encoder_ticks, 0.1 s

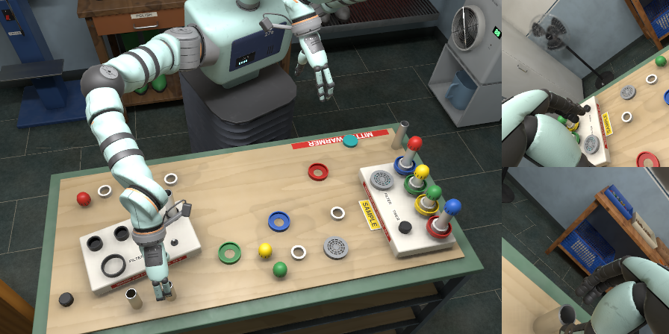R joints 116 87 -122 71 111 -49 47, 617 -547 953, -1 0 -100, 91 -42 -1, 33, tips 13 16 105, 20 62 106, 6 62 106. L joints 136 34 -71 89 -132 119 -135, 462 -74 1167, 0 0 -100, -100 0 0, 81, tips 13 10 103, 18 -89 104, 3 -90 105. Torso joints 173. Base. Camera 1020 -585 1806, -52 33 -79, 53 85 0
3371,3034,665,2857,3308,1494,2580,33,13,16,105,20,62,106,6,62,106,3596,2430,1236,3063,546,3404,510,81,13,10,103,18,-89,104,3,-90,105,173,0,0,2048

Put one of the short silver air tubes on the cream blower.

3355,3030,658,2869,3276,1523,2603,24,13,22,105,20,57,106,6,57,106,3596,2429,1236,3063,546,3404,510,81,13,10,103,18,-89,104,3,-90,105,173,0,0,2048
